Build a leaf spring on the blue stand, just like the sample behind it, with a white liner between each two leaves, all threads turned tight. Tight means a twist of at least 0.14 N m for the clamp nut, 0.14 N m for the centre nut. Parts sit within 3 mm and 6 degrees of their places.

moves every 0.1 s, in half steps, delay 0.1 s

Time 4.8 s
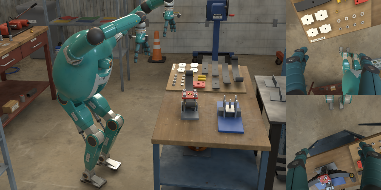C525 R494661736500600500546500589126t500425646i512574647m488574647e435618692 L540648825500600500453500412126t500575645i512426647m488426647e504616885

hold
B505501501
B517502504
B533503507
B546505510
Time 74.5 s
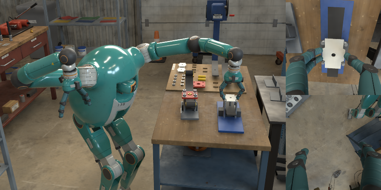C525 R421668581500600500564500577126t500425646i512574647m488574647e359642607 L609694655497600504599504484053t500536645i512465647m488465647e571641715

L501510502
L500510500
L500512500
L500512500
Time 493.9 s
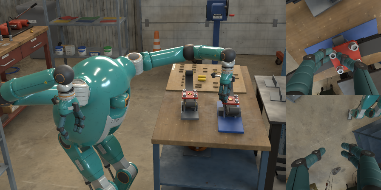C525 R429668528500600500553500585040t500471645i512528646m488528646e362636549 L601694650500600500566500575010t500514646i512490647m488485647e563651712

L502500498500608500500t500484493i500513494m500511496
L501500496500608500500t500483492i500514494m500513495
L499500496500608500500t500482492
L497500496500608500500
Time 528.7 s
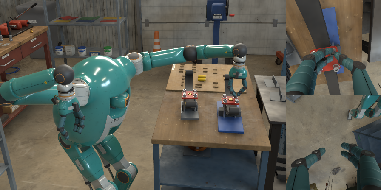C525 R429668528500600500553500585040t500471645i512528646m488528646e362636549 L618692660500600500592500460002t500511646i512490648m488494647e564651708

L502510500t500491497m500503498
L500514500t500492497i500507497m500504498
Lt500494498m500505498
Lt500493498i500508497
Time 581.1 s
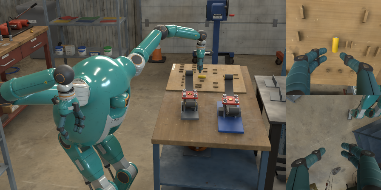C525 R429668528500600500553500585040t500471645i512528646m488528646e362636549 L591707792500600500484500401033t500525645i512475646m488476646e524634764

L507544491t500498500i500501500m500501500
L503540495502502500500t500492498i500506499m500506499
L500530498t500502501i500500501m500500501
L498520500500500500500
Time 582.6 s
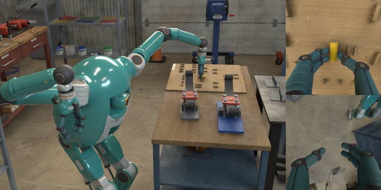C525 R429668528500600500553500585040t500471645i512528646m488528646e362636549 L592718790499600500483500401018t500517646i512483647m488483647e527637763

Lt500492497i500508497m500509497
Lt500491496i500509497m500509497
Lt500490496
hold
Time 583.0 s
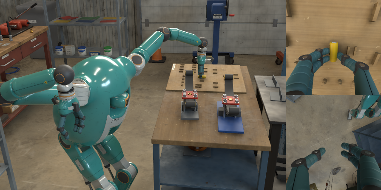C525 R429668528500600500553500585040t500471645i512528646m488528646e362636549 L592718790499600500483500401016t500517645i512484647m488484647e527637763

hold
L499474494
L500448484
L498434454e467478513
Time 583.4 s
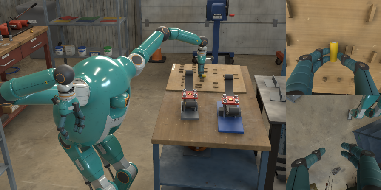C525 R429668528500600500553500585040t500471645i512528646m488528646e362636549 L592714789499600500483500401015t500517645i512484647m488484647e526636763

L497434422
L498438399
L496446387498500500500
L495454381
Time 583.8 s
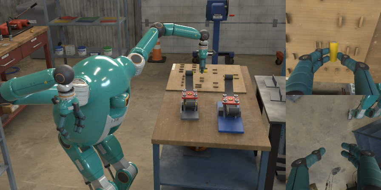C525 R429668528500600500553500585040t500471645i512528646m488528646e362635550 L591700771500600501483501401015t500517645i512484647m488484647e519630765

L495458380
L495462380
L497464377
L496466375
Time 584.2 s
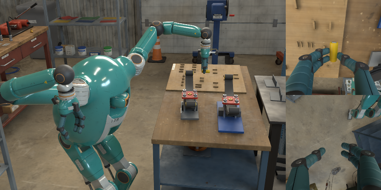C525 R429668528500600500553500585040t500471645i512528646m488528646e362635549 L590691745500600501483501401015t500517645i512484647m488484647e518628764

L494468376
L494470376496498501500
L496472375
L494474374
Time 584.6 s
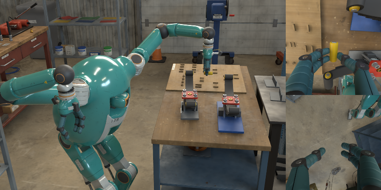C525 R429668528500600500553500585040t500471645i512528646m488528646e362635549 L589683718500600500484500401015t500517645i512484647m488484647e526631761

L494476374
L494476374e580540436
L494478374
L494478374
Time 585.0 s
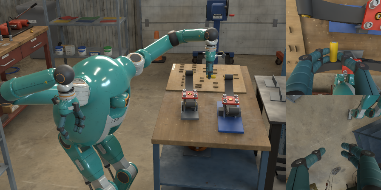C525 R429668528500600500553500585040t500471645i512528646m488528646e362635549 L588678691500600500484500401015t500517645i512484647m488484647e543640750

L494482374e565518402
L492482372e548490400
L492484374e534470400
L494484376e524464400
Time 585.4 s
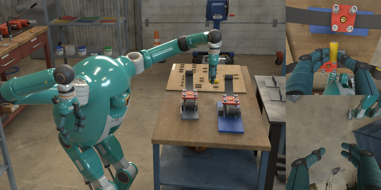C525 R429668528500600500553500585040t500471645i512528646m488528646e362635550 L586674663500600500484500401015t500517645i512484647m488484647e557643729

L494486374e519466390
L494490374e509468392
L494496374e504478384
L494500376500500498500
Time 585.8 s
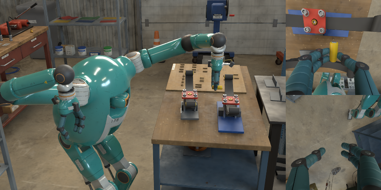C525 R429668528500600500553500585040t500471645i512528646m488528646e362635549 L585671636499600500484500401015t500517645i512484647m488484647e561636706

L493508378
L494520388
L495532408
L498548444
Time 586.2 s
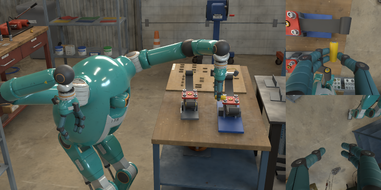C525 R429668528500600500553500585040t500471645i512528646m488528646e362635549 L584674610500600500484500401015t500517645i512484647m488484647e559635679

L499556476
L501546496
L500530500
L500514502
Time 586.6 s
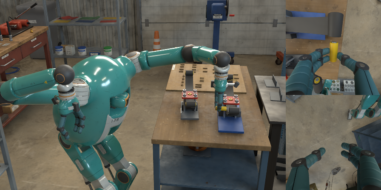C525 R429668528500600500553500585040t500471645i512528646m488528646e362635550 L583684605500600500484500401015t500517645i512484647m488484647e558640673

L500506500
hold
hold
hold
L500500500500502500500
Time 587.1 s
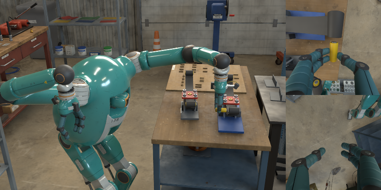C525 R429668528500600500553500585040t500471645i512528646m488528646e362635550 L583685605500600500484500401015t500517645i512484647m488484647e559641674

L502502500500504498500
L506504499500504498500
L510502501500502498500
L510500499
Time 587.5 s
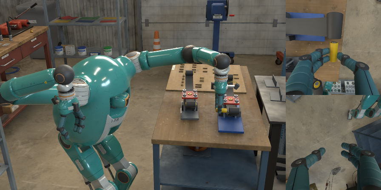C525 R429668528500600500553500585040t500471645i512528646m488528646e362635550 L584686605501600500482500402015t500517645i512484647m488484647e559642674

L510500499
L512500498
L512500498
L510498499
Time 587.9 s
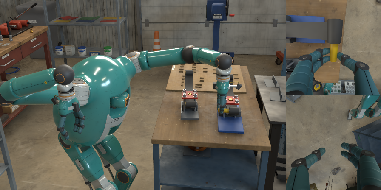C525 R429668528500600500553500585040t500471645i512528646m488528646e362635550 L587686604501600500482500402015t500517645i512484647m488484647e559642673

L510498499
L512500498
L512500498
L508500499
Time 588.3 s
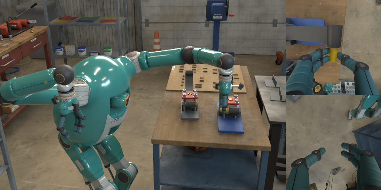C525 R429668528500600500553500585040t500471645i512528646m488528646e362635550 L589686604501600500482500402015t500517645i512484647m488484647e558642671

L504500499
hold
hold
hold
Li500496500
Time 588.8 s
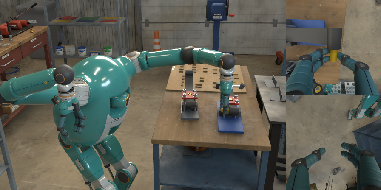C525 R429668528500600500553500585040t500471645i512528646m488528646e362635550 L590686604501600500482500402015t500517645i512484647m488484647e558642670

Li500497499
Li500497499
Li500496499
Li500495500
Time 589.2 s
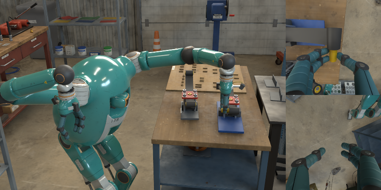C525 R429668528500600500553500585040t500471645i512528646m488528646e362635550 L590686604501600499481500402017t500516645i512481646m488484647e558642670

Li500494501
Li500493501
hold
hold
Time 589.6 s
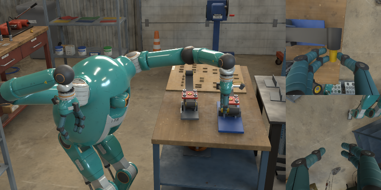C525 R429668528500600500553500585040t500471645i512528646m488528646e362635550 L590686604501600499481500402020t500516645i512474646m488484647e558642670

hold
hold
L504500501
L508502501
L510502501
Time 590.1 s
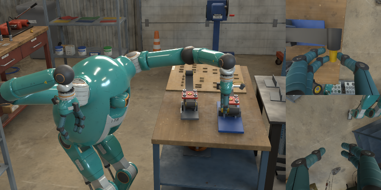C525 R429668528500600500553500585040t500471645i512528646m488528646e362635550 L590686604501600499481500402021t500516645i512472647m488484647e558642670

L512500500
L512500500
L510500501502498500500
hold
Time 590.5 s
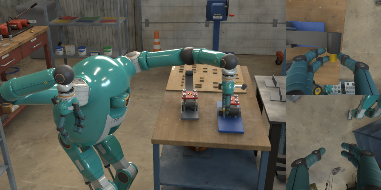C525 R429668528500600500553500585040t500471645i512528646m488528646e362635550 L592686603501600499482500402021t500516645i512472647m488484647e557642668

L504502501
hold
hold
Lt500493497i500496500m500506498
Lt500498499i500499500m500502499
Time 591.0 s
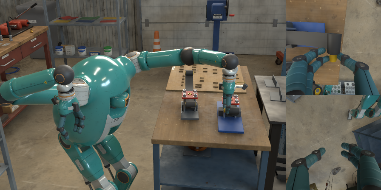C525 R429668528500600500553500585040t500471645i512528646m488528646e362635550 L593686603501600500482500402021t500516645i512472647m488484647e557642667

Lt500501500m500499500
Lt500502500i500499500m500498500
Lt500503500i500497500m500496500
Li500498500m500496500
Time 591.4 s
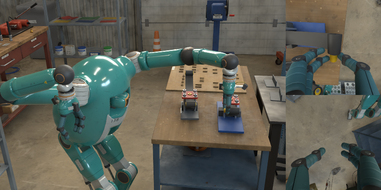C525 R429668528500600500553500585040t500471645i512528646m488528646e362635550 L593686603501600500482500402026t500519645i512470647m488483647e557642667

Lt500502500i500501500
Li500504500
Li500506500
Li500506500
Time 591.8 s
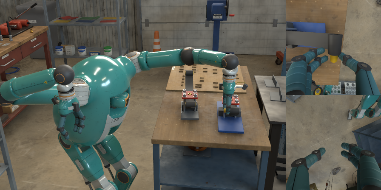C525 R429668528500600500553500585040t500471645i512528646m488528646e362635550 L593686603501600500482500402029t500521645i512471647m488479647e557642667

hold
hold
Lt500502500m500498500
L498500500t500503500m500497500
L488500502t500503500
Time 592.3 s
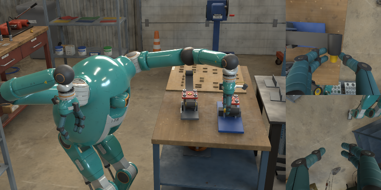C525 R429668528500600500553500585040t500471645i512528646m488528646e362635550 L593686603501600500482500402027t500522645i512476646m488479647e557642667

L478500503
L473500506498502500500
L471500508
L478500517
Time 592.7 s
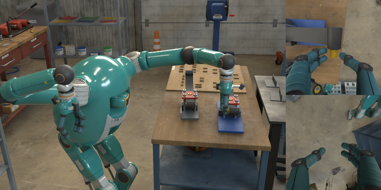C525 R429668528500600500553500585040t500471645i512528646m488528646e362635550 L589686604501600500482500402032t500525645i512476646m488476647e558642671

L489500524
L497500523
L503500518
L501500510
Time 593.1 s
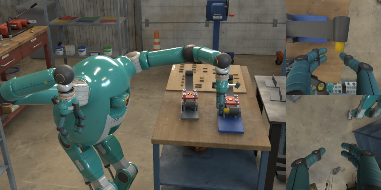C525 R429668528500600500553500585040t500471645i512528646m488528646e362635550 L586686608502600499481500402032t500525645i512476646m488476647e560642677

hold
hold
hold
L504500499
L508500497
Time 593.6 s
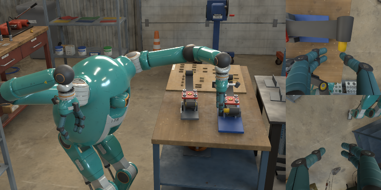C525 R429668528500600500553500585040t500471645i512528646m488528646e362635550 L586686610501600499481500402032t500525645i512476646m488476647e561642679

L510500497
L510500499
L510500499
L512500498500498500500
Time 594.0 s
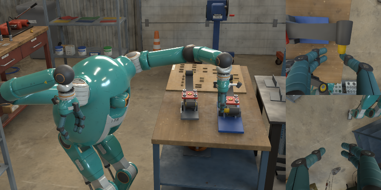C525 R429668528500600500553500585040t500471645i512528646m488528646e362635550 L588686609501600499481500402032t500525645i512476646m488476647e560642677

L512500498
L510500499
L510500499
L512500498
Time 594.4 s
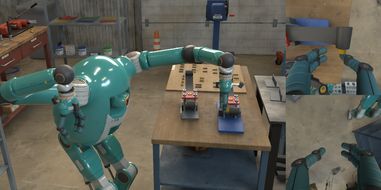C525 R429668528500600500553500585040t500471645i512528646m488528646e362635550 L591686609501600500482500402032t500525645i512476646m488476647e560642676

L512500498
L510500499
L508500499
hold
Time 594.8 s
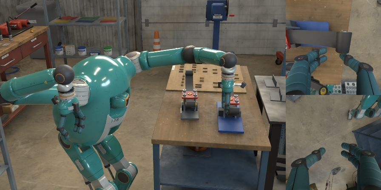C525 R429668528500600500553500585040t500471645i512528646m488528646e362635550 L593686608501600499482500402032t500525645i512476646m488476647e559642674

hold
hold
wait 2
L488486502t500509500i500492500m500492500
L476466503t500517500i500483500m500483500
